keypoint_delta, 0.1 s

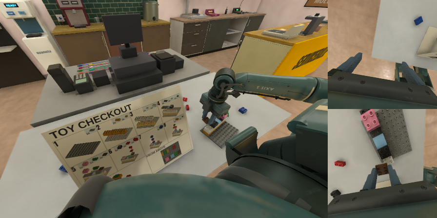R 204 407 345, 0 100 1, 46 1 -89, 31. L -462 256 -69, 0 100 0, 88 0 48, 110. Base. Head -29 45. Camera 503, 0 70 71, 100 0 0

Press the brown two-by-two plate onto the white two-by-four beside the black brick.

R508516478512501470489500528 L500500500 B500500500 E501500
